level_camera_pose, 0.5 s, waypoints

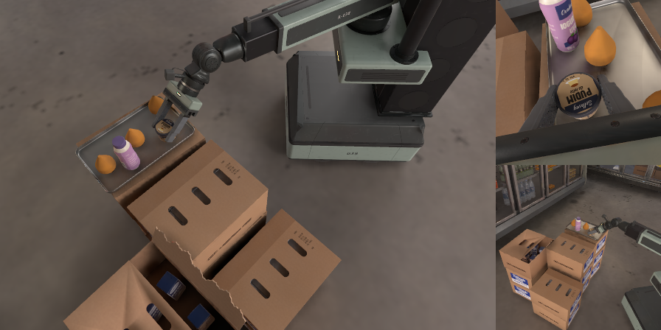R -264 851 594, -56 66 -51, -68 -1 74, 59. Camera 1408, -1 87 49, 100 1 0
R434713398444566449432499574059

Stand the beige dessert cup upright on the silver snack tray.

R434713399444566450433499574084
